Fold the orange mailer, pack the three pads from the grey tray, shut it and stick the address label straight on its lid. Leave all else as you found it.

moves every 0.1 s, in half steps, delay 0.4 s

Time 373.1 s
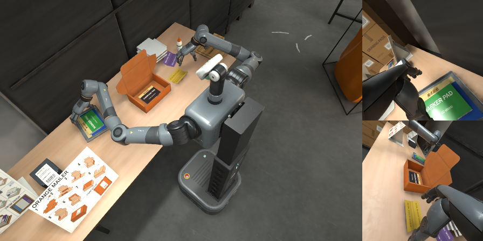C559 R497795538500600499403500475094t516491623i529602625m506602624r482602621e597778516 L341805444499600500575500566096t517524616i530384619m506381618r481382614e415768387

L501544501t500498501i500503501m500500499r500502501
L500534500t500494502i500505502m500501500
L499518499t500501500i500499500m500500501
Lt500496501i500502501m500503502
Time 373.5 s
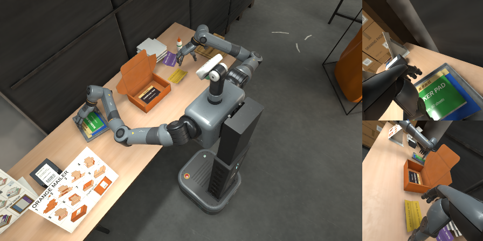C559 R497795538500600499403500475094t516491623i529602625m506602624r482602621e597778516 L342821445497600498575503566096t517522617i530385619m506384619r481384616e417775389

Lt500502499i500498499m500501501
Lt500495503i500504503m500504503r501505503
Lt500491505i499508505m500509504r501511504
Lt500488505i499512505m500512504r501511504
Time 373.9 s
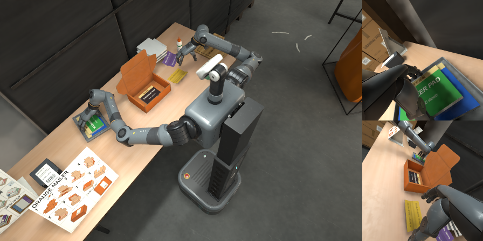C559 R497795538500600499403500475094t516491623i529602625m506602624r482602621e597778516 L342828445497600498575504566096t517519618i530389620m506385619r481386617e418777390

Lt500489504i499507503m500507502r501510502
Lt500494502i500501500m500499500r500502501
Lt500482505i500506502m500502500r500503501
Lt500470505i499513503m500505500r500505501
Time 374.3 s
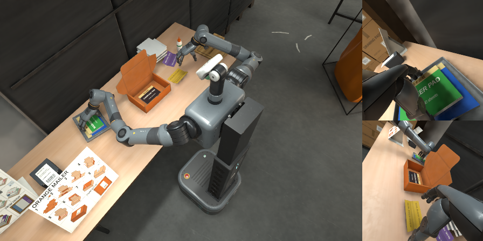C559 R497795538500600499403500475094t516491623i529602625m506602624r482602621e597778516 L342828445497600498575503566096t517518620i529390622m506389623r482390619e418777390

Lt501466505i499516504m500508501
Lt501466505i499519505m500508502
L499506499r500507502
Li499519505
Li499519504
